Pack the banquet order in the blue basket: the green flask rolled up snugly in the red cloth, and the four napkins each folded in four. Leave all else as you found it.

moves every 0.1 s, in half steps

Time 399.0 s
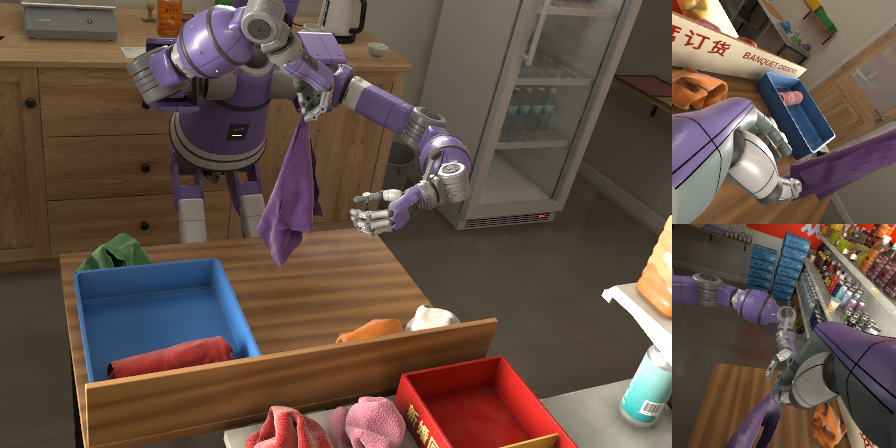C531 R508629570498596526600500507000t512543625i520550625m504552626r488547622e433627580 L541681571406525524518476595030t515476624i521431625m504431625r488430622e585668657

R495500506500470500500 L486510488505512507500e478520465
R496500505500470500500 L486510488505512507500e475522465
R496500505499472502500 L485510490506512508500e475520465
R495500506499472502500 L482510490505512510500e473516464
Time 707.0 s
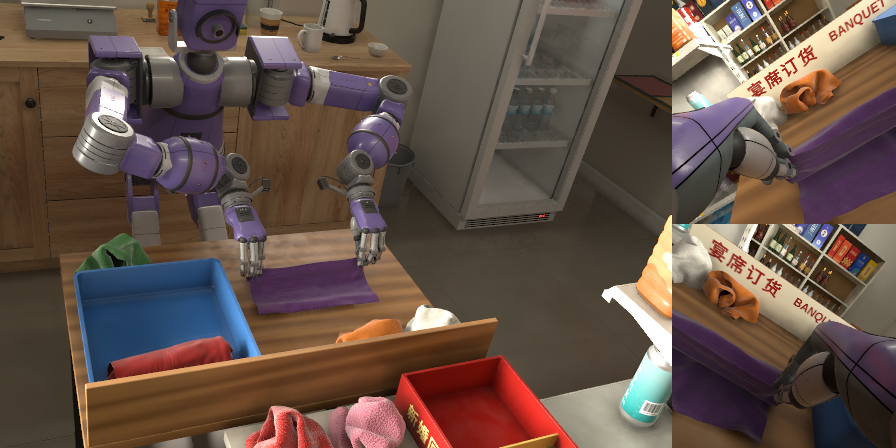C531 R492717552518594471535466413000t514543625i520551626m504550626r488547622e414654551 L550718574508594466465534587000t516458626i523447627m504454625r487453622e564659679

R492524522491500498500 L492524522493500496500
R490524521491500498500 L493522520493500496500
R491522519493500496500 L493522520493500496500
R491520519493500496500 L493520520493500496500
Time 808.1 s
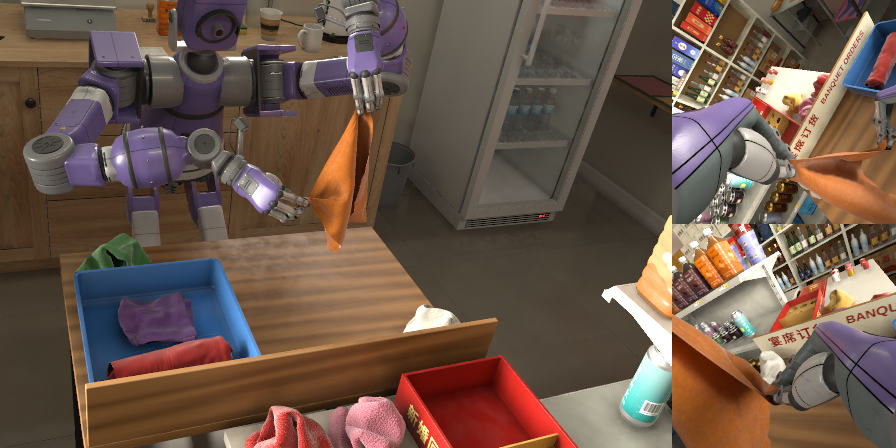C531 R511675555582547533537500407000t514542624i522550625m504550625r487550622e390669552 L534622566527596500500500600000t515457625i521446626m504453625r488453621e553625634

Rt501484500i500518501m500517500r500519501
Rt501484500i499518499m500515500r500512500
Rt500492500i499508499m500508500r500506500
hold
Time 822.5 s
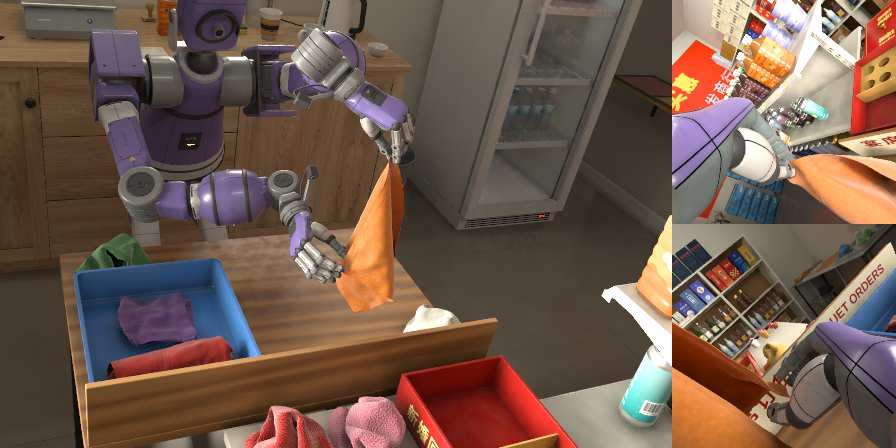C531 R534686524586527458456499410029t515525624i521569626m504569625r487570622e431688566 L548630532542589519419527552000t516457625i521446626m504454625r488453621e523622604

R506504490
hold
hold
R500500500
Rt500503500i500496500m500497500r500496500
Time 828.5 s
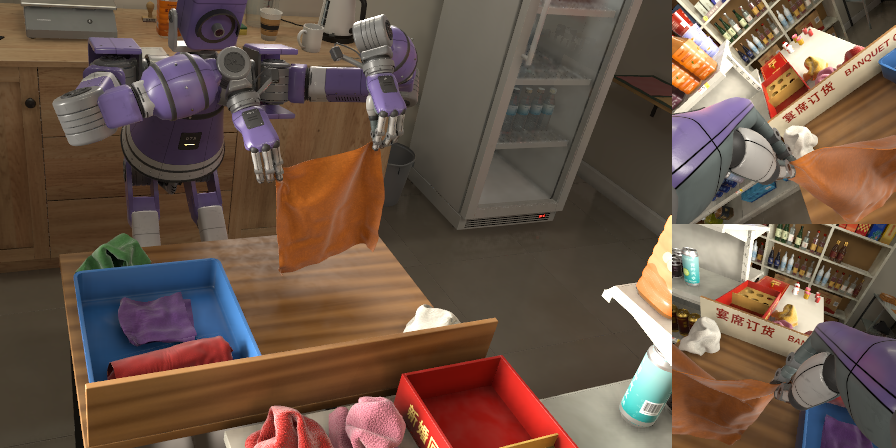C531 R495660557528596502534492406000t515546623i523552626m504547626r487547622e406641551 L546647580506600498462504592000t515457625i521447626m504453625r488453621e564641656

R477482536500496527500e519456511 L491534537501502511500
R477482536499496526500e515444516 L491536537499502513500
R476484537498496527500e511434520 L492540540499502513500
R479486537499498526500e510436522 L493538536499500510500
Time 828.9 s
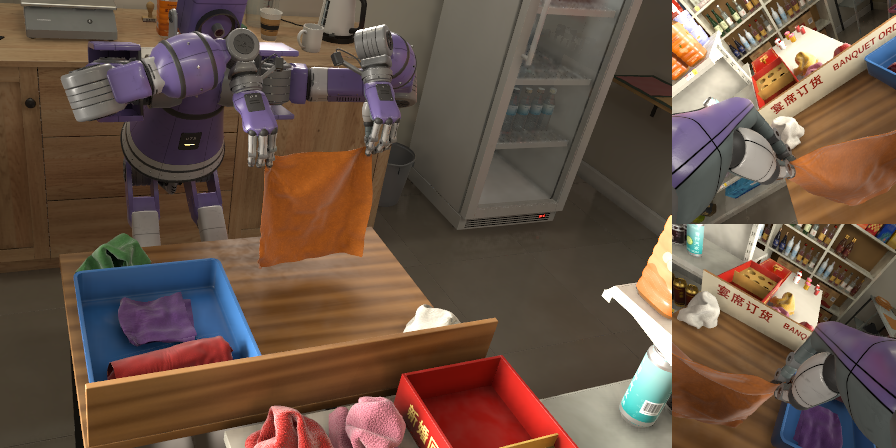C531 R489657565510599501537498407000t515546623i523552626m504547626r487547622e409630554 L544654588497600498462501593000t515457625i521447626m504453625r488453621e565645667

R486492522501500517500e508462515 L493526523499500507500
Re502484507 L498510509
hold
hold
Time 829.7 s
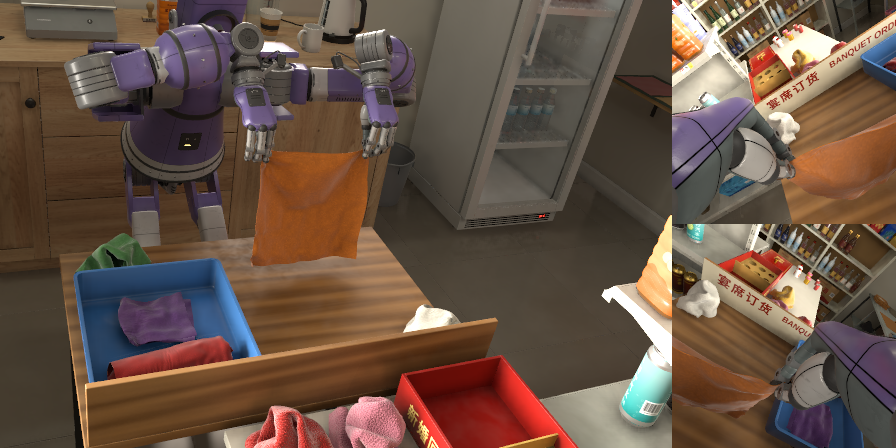C531 R488657567505600502537500407000t515547623i523552626m504547626r487547622e410625556 L543656589495600498462500593000t515457625i521447626m504453625r488453621e565647672

hold
hold
hold
hold
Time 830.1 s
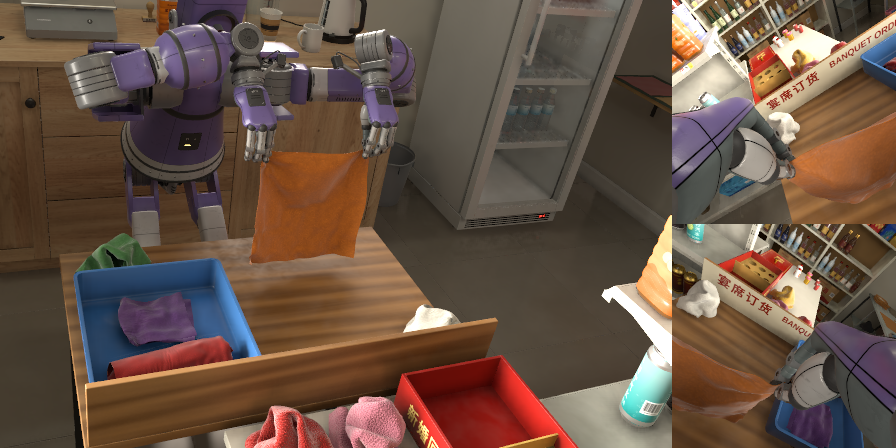C531 R488657567505600502537500407000t515547623i523552626m504547626r487547622e410625556 L543656589495600498462500593000t515457625i521447626m504453625r488453621e565647672

hold
hold
hold
hold
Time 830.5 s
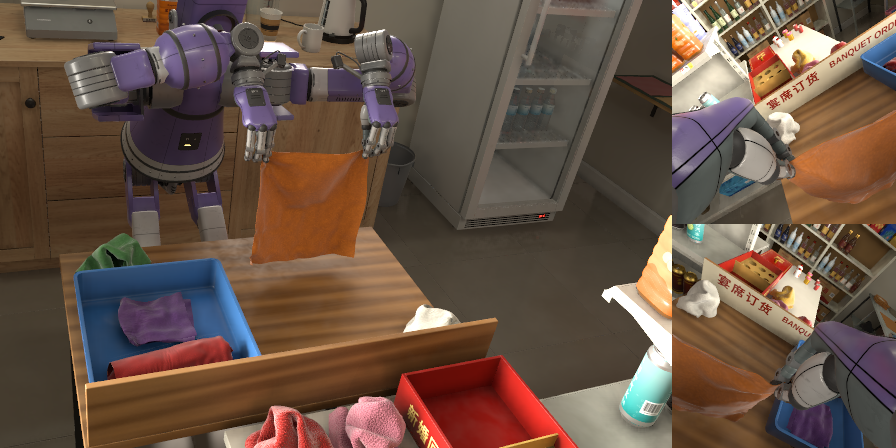C531 R488657567505600502537500407000t515547623i523552626m504547626r487547622e410625556 L543656589495600498462500593000t515457625i521447626m504453625r488453621e565647672

hold
hold
hold
R500520497e491500498 L503522497
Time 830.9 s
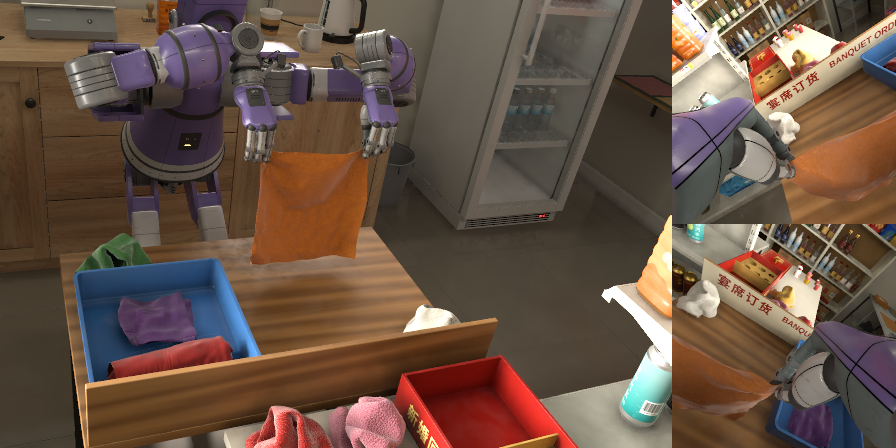C531 R488657567505600502537500407000t515547623i523552626m504547626r487547622e410625556 L543656589495600498462500593000t515457625i521447626m504453625r488453621e565647672

R501542493e489500498 L505542494
R501546487e490506496 L508546491
R504538483 L510538485
R509526474 L511526475
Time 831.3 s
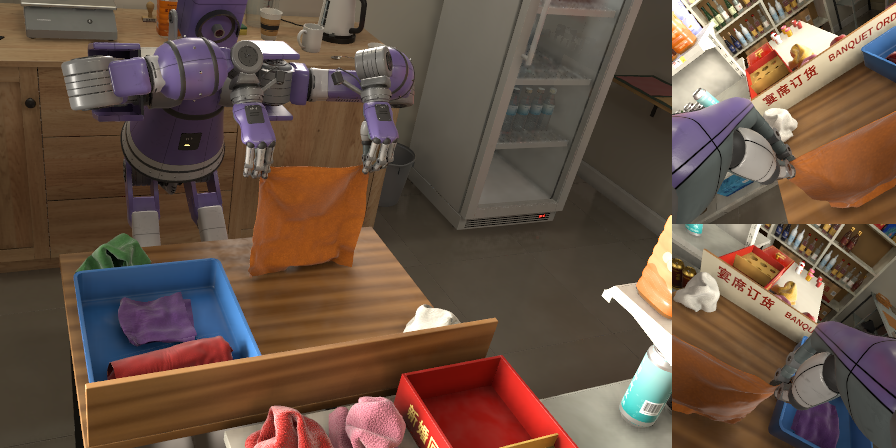C531 R488665564505600502537500407000t515547623i523552626m504547626r487547622e408626556 L545665587495600498462500593000t515457625i521447626m504453625r488453621e565649674

R513520466 L513520466
R515516458 L517514459
R517512453 L518512455
R519512453 L519514453
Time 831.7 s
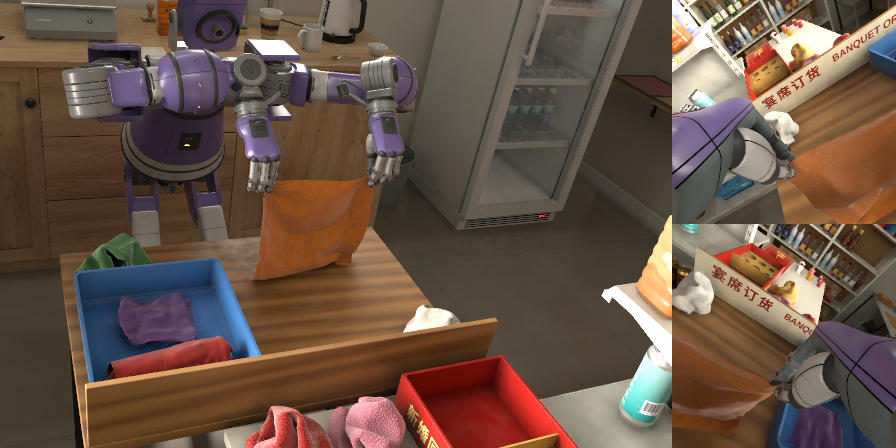C531 R492668555505600502537500407000t515547623i523552626m504547626r487547622e408630554 L549668578495600498462500593000t515457625i521447626m504453625r488453621e565650668

R518516455 L518516455e500498466
R518518458 L518518458
R516520461 L516518461
R514522462 L514522462
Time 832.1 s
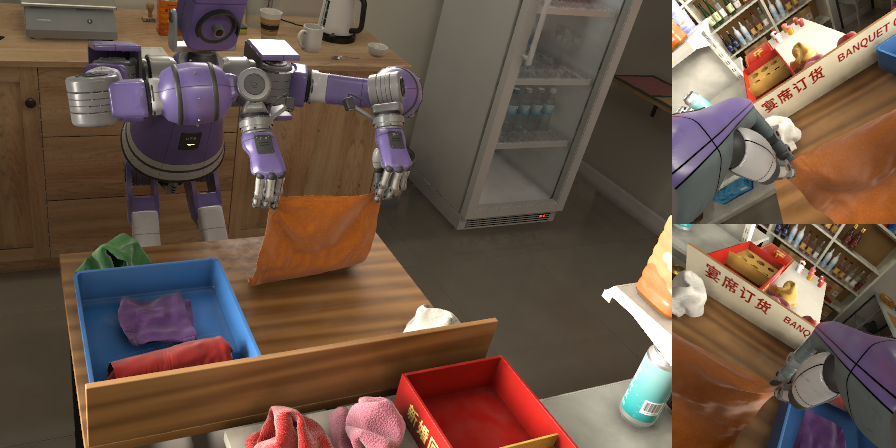C531 R495672547505600502537500407000t515547623i523552626m504547626r487547622e409633554 L552672570495600498462500593000t515457625i521447626m504453625r488453621e565651662

R514524462 L514524462
R516526461 L514526462
R516526463 L516526463
R515526465 L516526463
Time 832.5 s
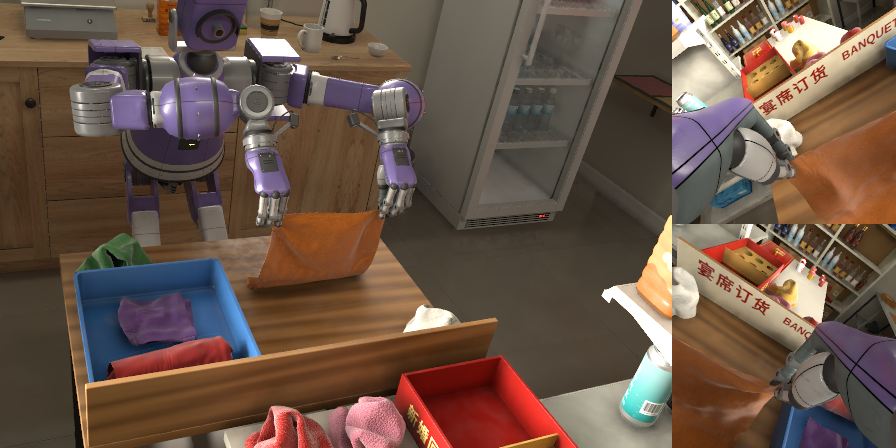C531 R498677539505600502537500407000t515547623i523552626m504547626r487547622e411637553 L555677562495600498462500593000t515457625i521447626m504453625r488453621e565653656

R515528465 L516528463
R515530465 L515530465
R515530465 L515528465
R515528465 L515528465
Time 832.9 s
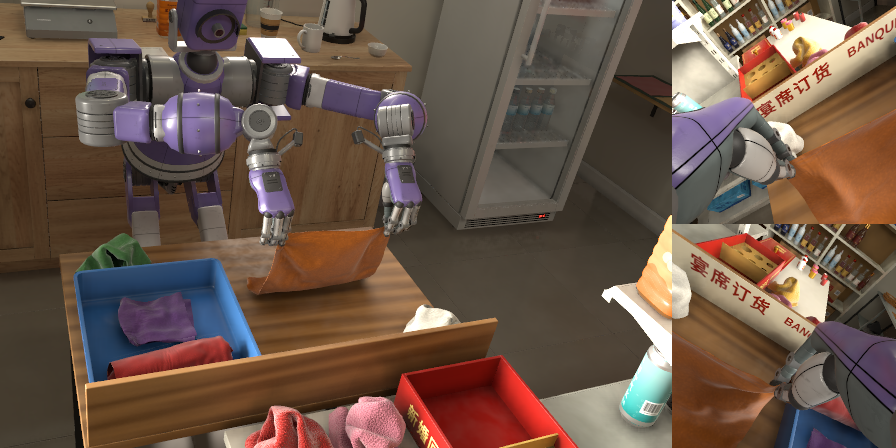C531 R501683532505600502537500407000t515547623i523552626m504547626r487547622e413641552 L558683554495600498462500593000t515457625i521447626m504453625r488453621e564655650

R515528465 L515528465
R514528462 L513530464e494504473
R514528462 L514528462
R514530462 L514528462
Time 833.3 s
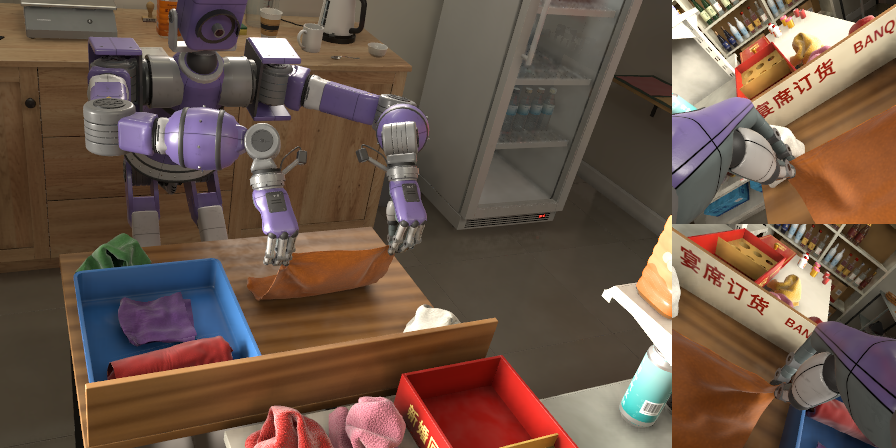C531 R504689524505600502537500407000t515547623i523552626m504547626r487547622e417645553 L561689547495600498462500593000t515457625i521447626m504453625r488453621e563656645

R515530465 L515530465
R513532466 L515532468
R512534471 L512534471
R510536477 L509536474
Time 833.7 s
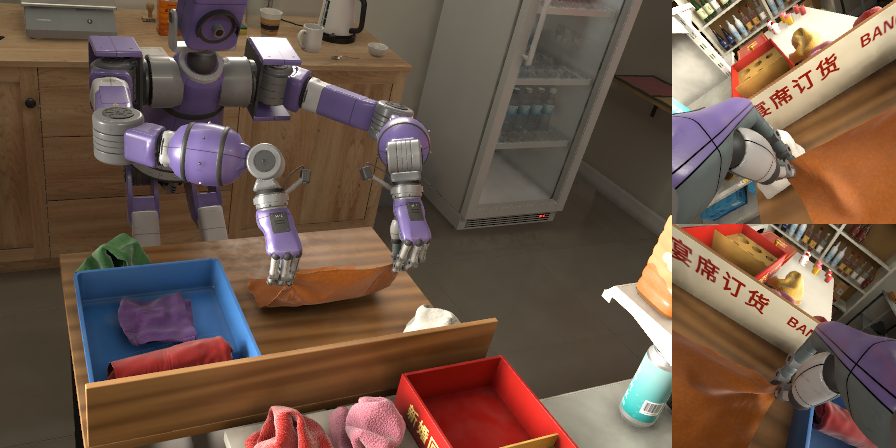C531 R507696517505600502537500407000t515547623i523552626m504547626r487547622e420649553 L564696540495600498462500593000t515457625i521447626m504453625r488453621e561659639

R508538478 L508538478
R506540484e511514502 L507542485
R505542488 L505542488
R502528494 L502528494
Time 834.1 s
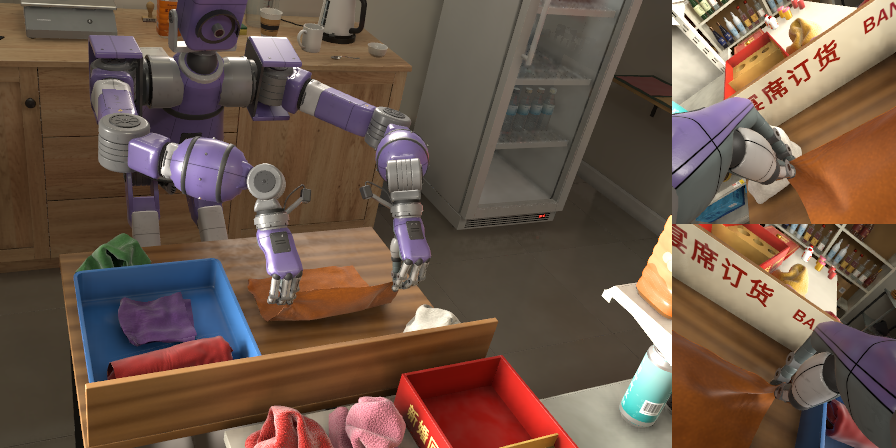C531 R508704514505600502537500407000t515547623i523552626m504547626r487547622e422653554 L565705537495600498462500593000t515457625i521447626m504453625r488453621e559663636

hold
hold
hold
L500500500
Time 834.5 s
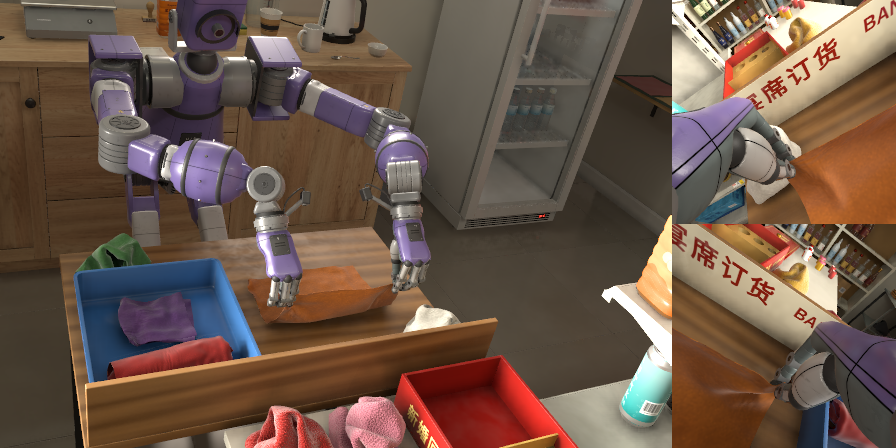C531 R508705514505600502537500407000t515547623i523552626m504547626r487547622e423654554 L565705537495600498462500593000t515457625i521447626m504453625r488453621e559663636

hold
R499498504 L497498503
R492490522496500499500 L490490523497500497500
R483482541491500498500 L483482544493500496500
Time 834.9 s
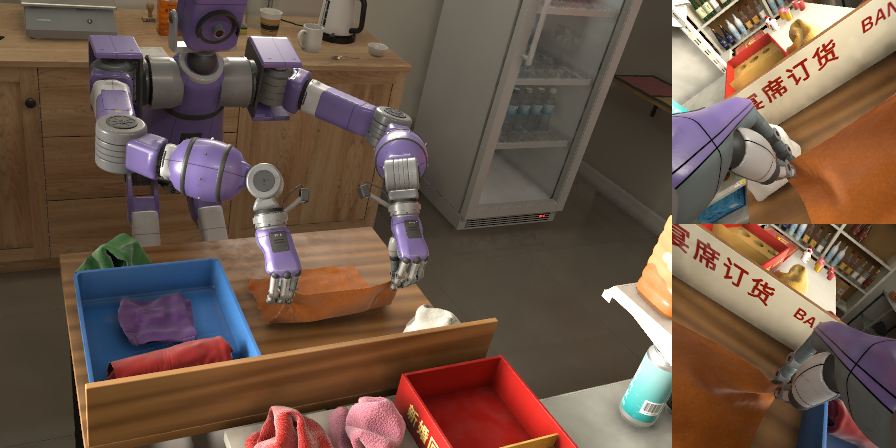C531 R507704517506600500537498407000t515547623i523552626m504547626r487547622e421654553 L564703540496600496462502593000t515457625i521447626m504453625r488453621e560663638

R477480551490500496500 L477482554490500496500
R477484551490500496500 L476486556490500496500e519490567
R478492550491500495500 L477492554490502496500
R479496548490500496500e473494495 L478496553490502496500
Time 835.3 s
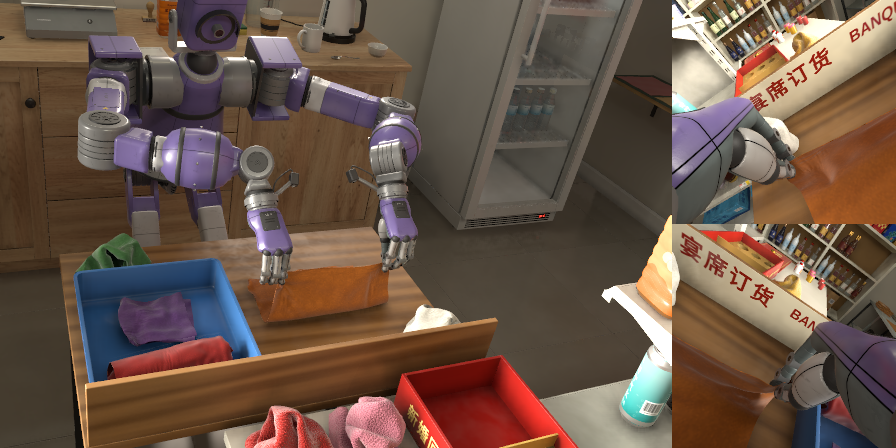C531 R503701527509599492537490408000t515546623i523552626m504547626r487547622e414652551 L560701551500599488463511592000t515457625i521447626m504453625r488453621e564662651

R479500548490500496500e477496496 L478502553490500496500
R481506547490500496500e481498497 L478506550490500496500
R481518547490500496500 L478518550490500496500
R480528544488500495500 L476528548490500496500
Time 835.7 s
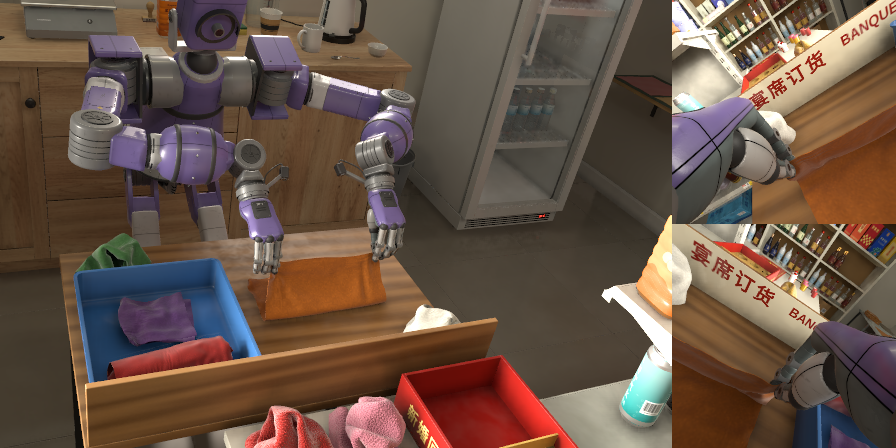C531 R499703537512598484537481409000t515546623i523552626m504547626r487547622e410652551 L555703561503598481463519591000t515457625i521447626m504453625r488453621e565661664

R482538542488500495500 L479536545488500495500
R483540541488500495500 L480540544488500495500
R485538535490500496500 L484538539490500496500
R487532531491500498500e504516501 L487532534491500498500
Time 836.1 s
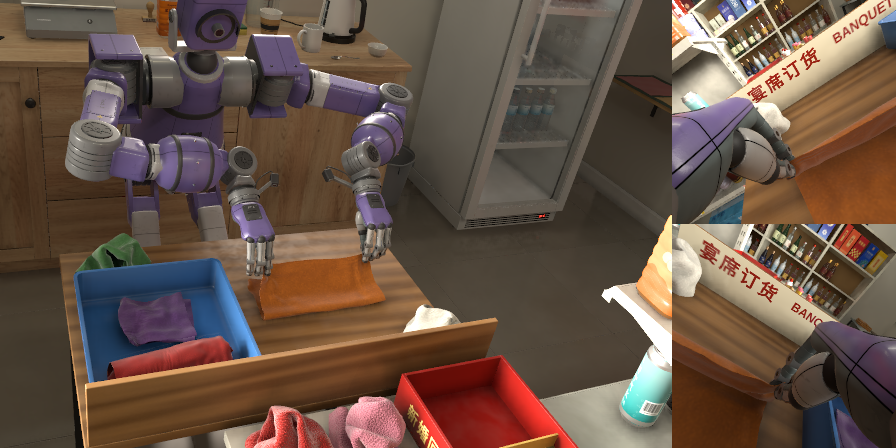C531 R496710543515596477536473411000t515546623i523552626m504547625r487547622e409658551 L552710568506596474464527589000t515457625i521447626m504453625r488453621e564662675

R488532526491500498500 L485530529491502498500
R490528523493500496500 L486530528494502498500
R490528523494500498500 L488528526494500498500
R490526523494500498500 L490526523494500498500
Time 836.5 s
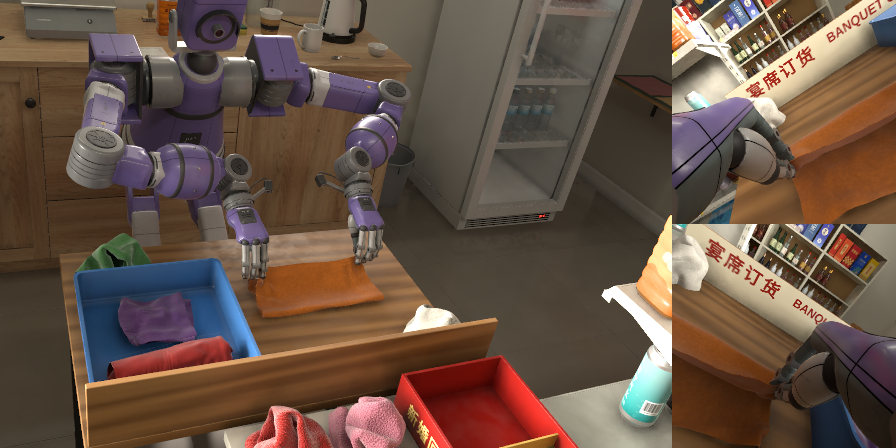C531 R493716549517594472535467412000t515546623i523552626m504547625r487547622e410662551 L549716575507594468465533588000t515457625i521447626m504453625r488453621e564662680

R490524521494500498500 L492524522493500496500
R490524521493500499500 L492524522491500498500
R493522520491500498500 L492522522491500498500
R493522520491500498500e510514504 L492522522493500496500
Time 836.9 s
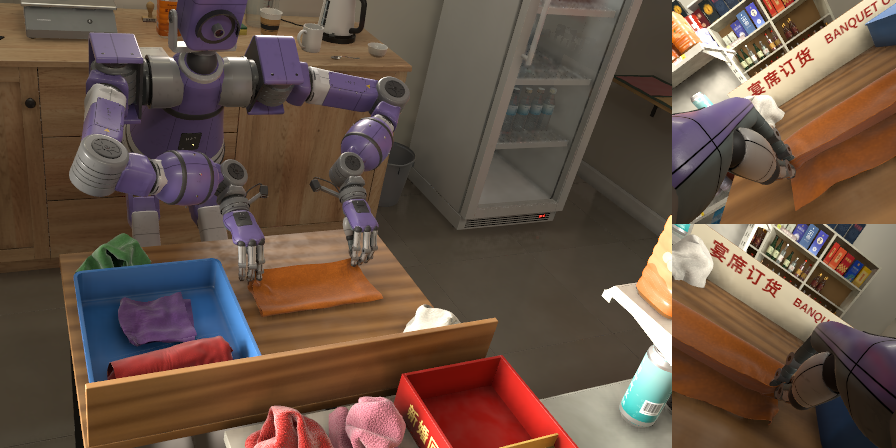C531 R492721553519592466535462414000t514546623i523552626m504547625r487547622e411666552 L547721579509592462466538586000t515457625i521447626m504453625r488453621e563662684

R491520519493500496500e512512505 L491520519493500496500
R491516519493500496500 L493518518494500498500
R494512513 L495512512496500499500
R499504504
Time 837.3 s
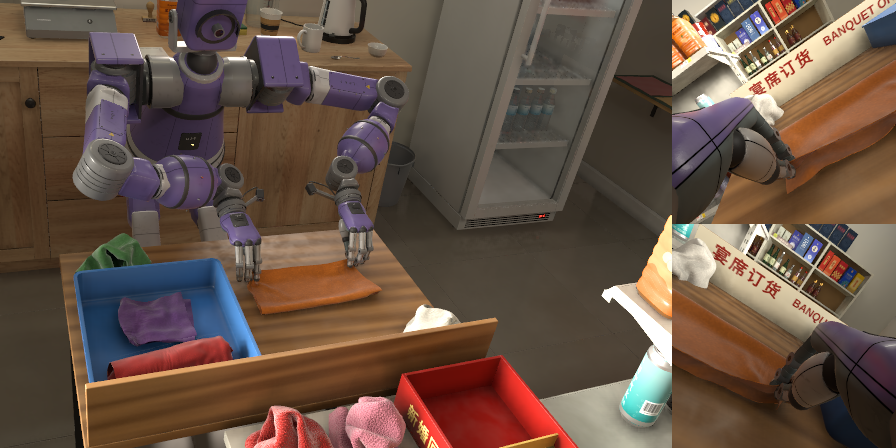C531 R490724556521590463534458416000t514546623i523552626m504547625r487547622e413669553 L546724582511590459466542584000t515457625i521447626m504453625r488453621e562662685

hold
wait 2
Lt502482493i499512495
Rt502505497i497494497m500501498r500505500 Lt501491496i499506497m500499499r499495501
Rt501492500i499505499m500508499r499515501 Lt500505499i500494499m500488500r499488501
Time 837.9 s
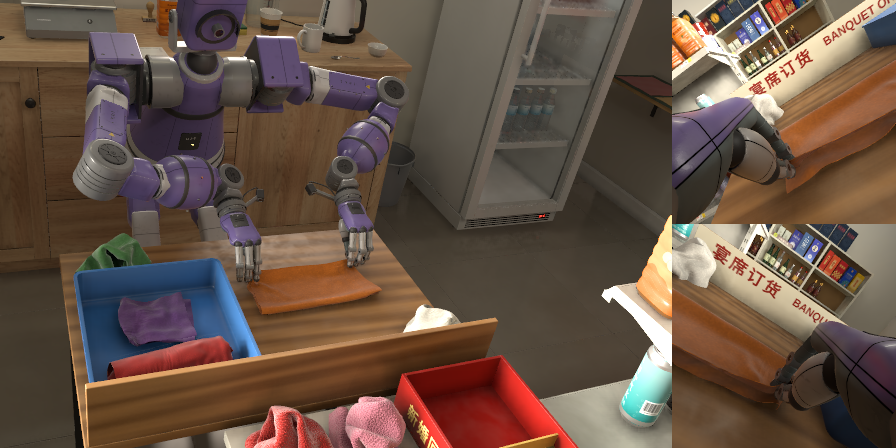C531 R490724556521591463534458416000t514546623i522552626m504548625r487550622e413669553 L546724582511591459466542584000t515457624i521446626m504451625r487450622e562662685

Rt501483501i499515500m500514500r500516500 Lt500514500i500487501m500484501r500486500
Rt501481502i499513499r501509499 Lt500516500i500489499m501485500
Rm500511501r501507499 Lr501492500
Rt500496501i499502500 Lt500504500r500495500
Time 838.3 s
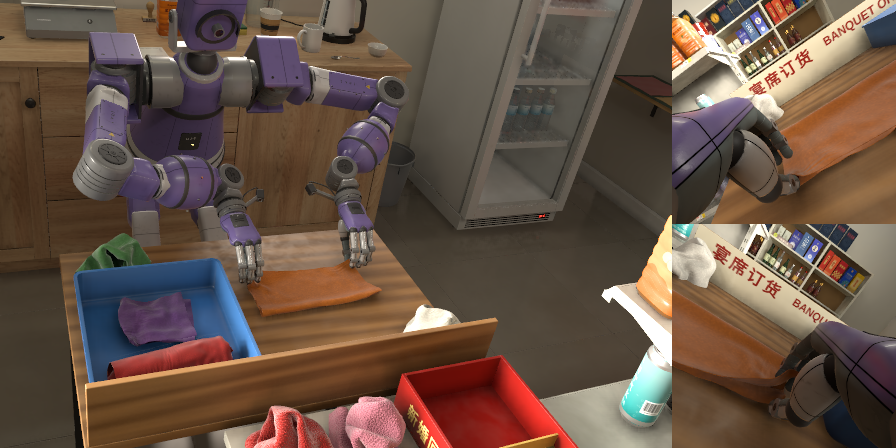C531 R490724556521591463534458416020t515528624i521566625m504562625r487563621e413669553 L546724582511591459466542584021t515471624i521435625m504435625r488437621e562662685

hold
Rt500501500
Li500501500
hold
R499498502 L500498503
R499496504 L499496504
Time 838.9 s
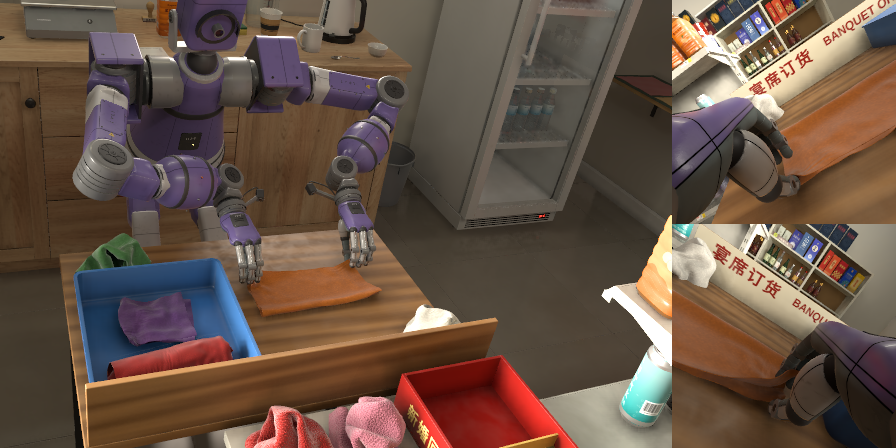C531 R490723556521591463534458416022t515528624i521566625m504565625r487566621e413669553 L546723582511591459466542584022t515472624i521435625m504434625r487434621e562662686

R498494506 L498494506
R498492509 L496492507
R498490509 L496490507
R496490510 L496490507
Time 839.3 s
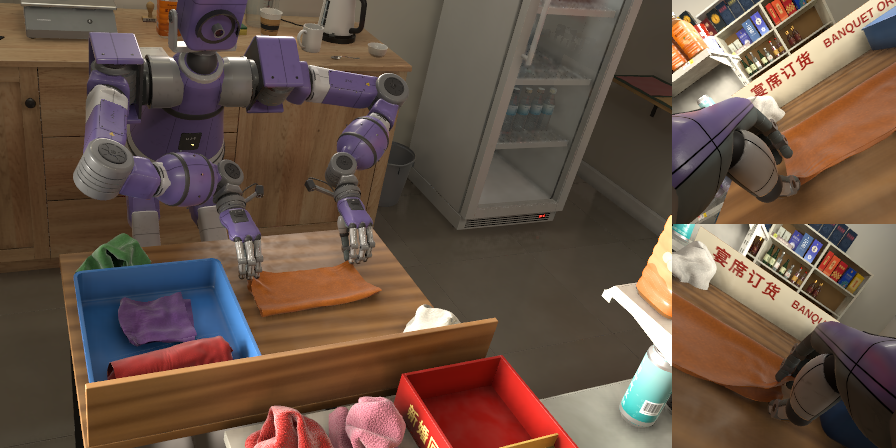C531 R490722558521591463534458416022t515528624i521566625m504565625r487566621e413669553 L545722583511591459466542584022t515472624i521435625m504434625r487434621e562660687

R496492507 L496492507
R498494506 L498494506
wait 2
R500500500 L500500500
Rt500499500m500501500 Lt500502500i500498500m500499500r500498500
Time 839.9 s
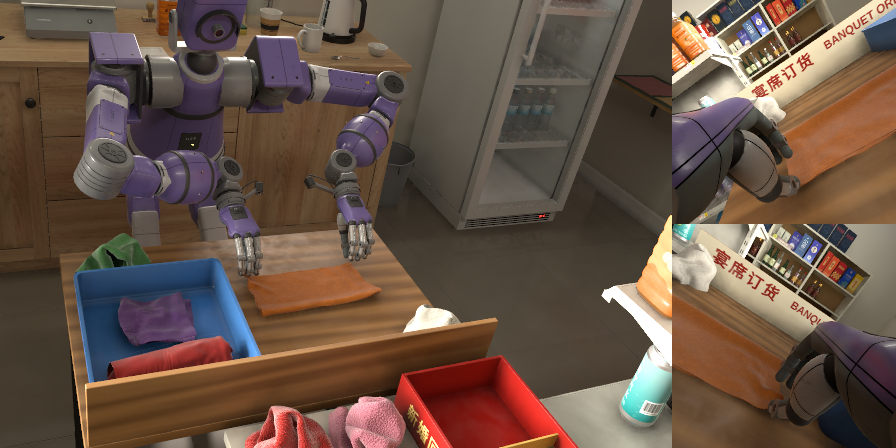C531 R489721559521591463534458416022t515528624i521566625m504565625r487566621e413668553 L545721584511591459466542584022t515472624i521435625m504434625r487434621e562659688

R500480503506492502500t500493500i500506500m500506500r500506500 L500482503507508501500t500507500i500492500m500493500r500492500
R500454506515480507500t500488500i500512500m500512500r500512500e466452487 L499456507517520504500t500513500i500487500m500488500r500488500
R502446504518470510500t500488500i500512500m500512500r500512500e452436485 L499444507520528504500i500489500m500489500r500489500
R506458500515466513500 L496458502517532502500t500507500
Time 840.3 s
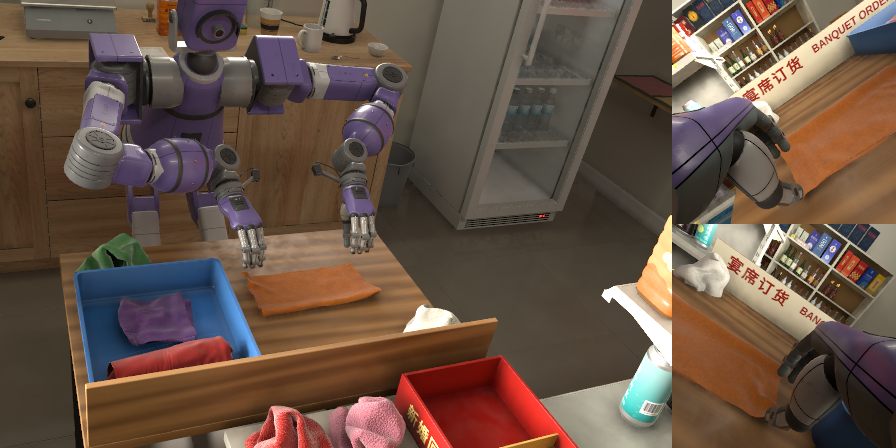C531 R490714560521594472546466418043t515518625i521576626m504576625r487577621e408661551 L544714586505594467476534591044t515483624i521423625m504423625r487423621e561654692

R514470491511466512500 L495472496514534496500
R521478479506464511500 L494480492511534494500
R528482471505462510500 L489482491509534492500
R533482462505462510500e479466500 L486486488509534492500
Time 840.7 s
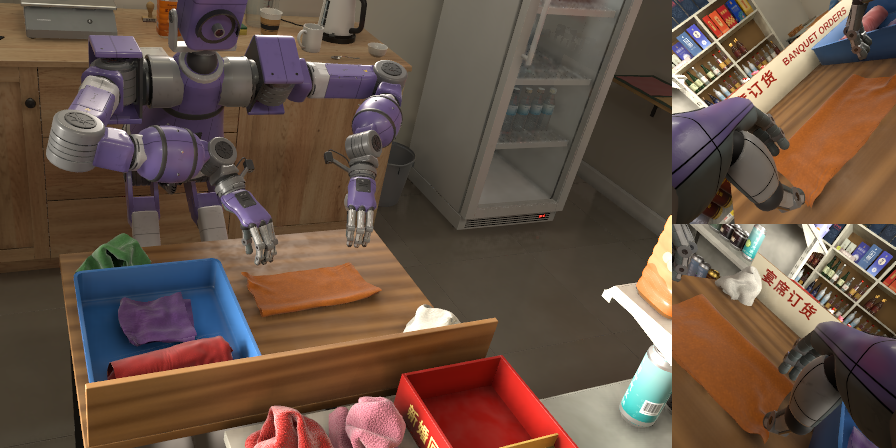C531 R493709557518597483568475431049t515515624i521579626m504579625r487580621e400653550 L543709585501597474499526597049t515485624i521421625m504421625r487420621e561653692

R537484458505462510500e493462502 L483488486511536491500
R540488458505464510500e506464502 L481490486512536492500
R541490459505462510500e516468503 L478490483511536494500
R543490463505462510500e523468504 L478492483509536492500
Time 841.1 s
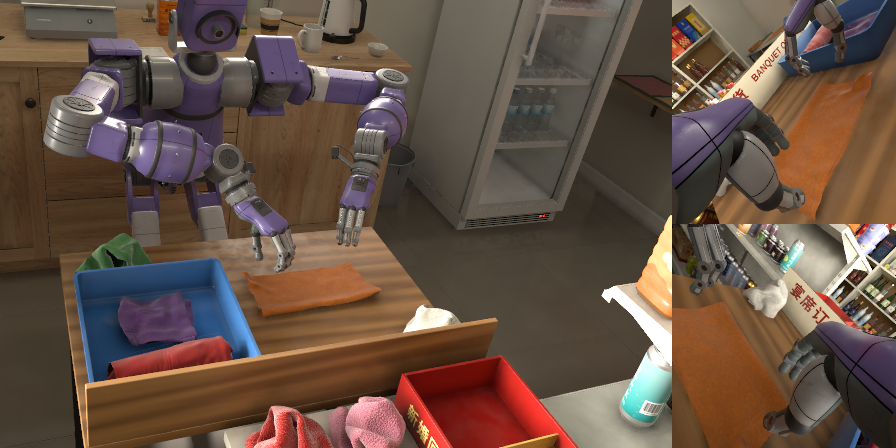C531 R501707549514599491585483451049t515515624i521579626m504579625r487580621e401646550 L539707582501598481525518595049t515486624i521421625m504421625r487420621e563657686

R539492470506462508500 L478494483509534492500
R537496479505462510500 L478498483509536492500
R535502488502462507500 L478502483505536491500
R536504495500462506500 L478500483501538490500
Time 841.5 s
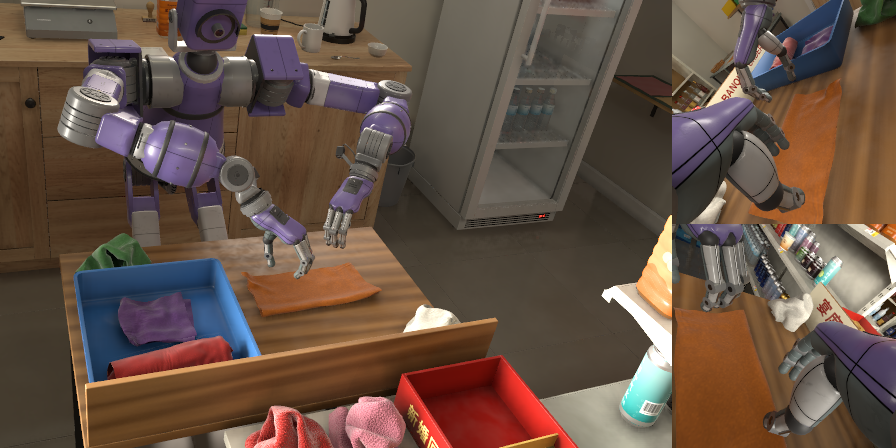C531 R509705544509600497596490475049t515515624i521579626m504579625r487580621e408642551 L534706579503599486549511587049t515485624i521421625m504421625r487420621e564661677

R538508499500464506500 L476502485501538490500
R538514502499464504500 L476504485499538492500e503510460
R540520503499462504500 L476508485499538492500
R543524505499462504500 L475508483498538490500
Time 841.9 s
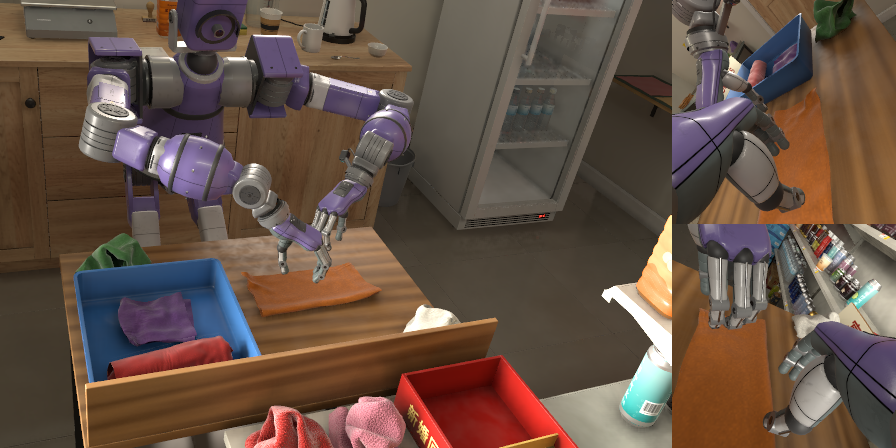C531 R517708544506600499600494500049t515515624i521579626m504579625r487580621e417650552 L530707575505599485571507570049t515485624i521421625m504421625r487420621e565664669

R546528508499464504500 L473512482498536490500
R549532511499462504500 L472512481499538492500
R548536512499462504500 L470516479499538492500
R548536515499464504500 L470516479499536492500
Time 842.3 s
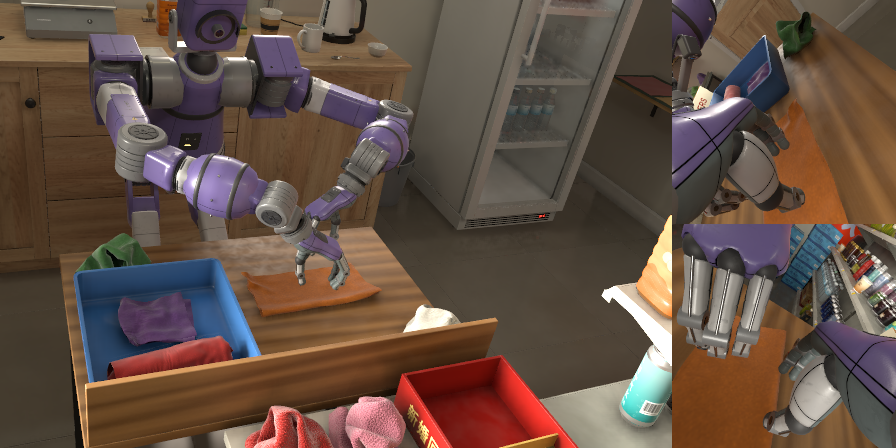C531 R526714546503600501596497527049t515515624i521579626m504579625r487580621e432660558 L524709571507598482588503548049t515485624i521421625m504421625r487420621e564668659

R535528512500474503500 L479512487500526494500
L490504494500512497500
R501502498 L498500499
hold
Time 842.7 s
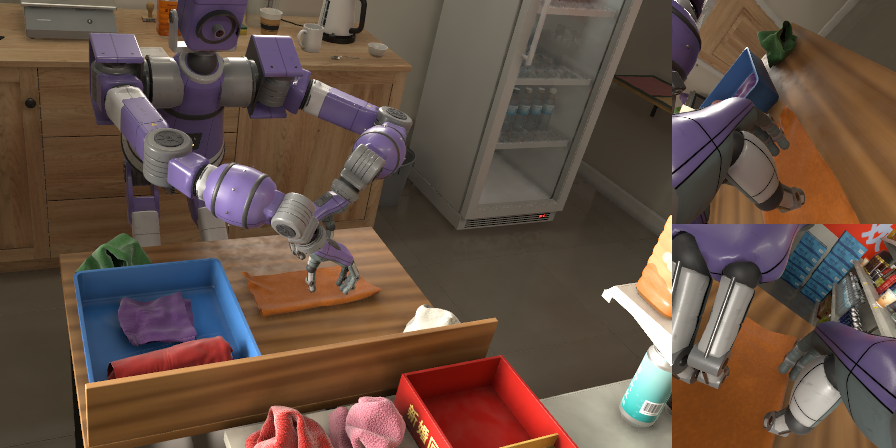C531 R531718548502600501593498538049t515515624i521579626m504579625r487580621e441663564 L521711569508598481593500537049t515485624i521421625m504421625r487420621e563670654

hold
R500508497
R498518499
R500526500
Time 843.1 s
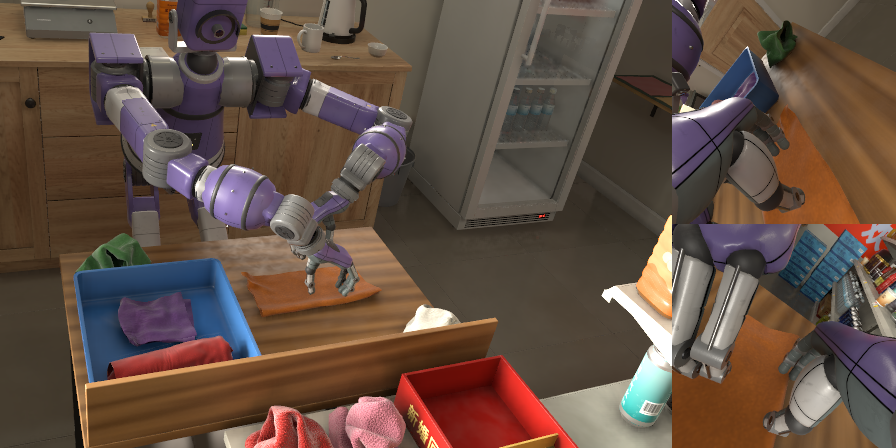C531 R531719548502600501593498537049t515515624i521579626m504579625r487580621e441664564 L521711569508598481593500538049t515485624i521421625m504421625r487420621e563670654

R501528498e508508507
R500528497
R498528499
R498520499
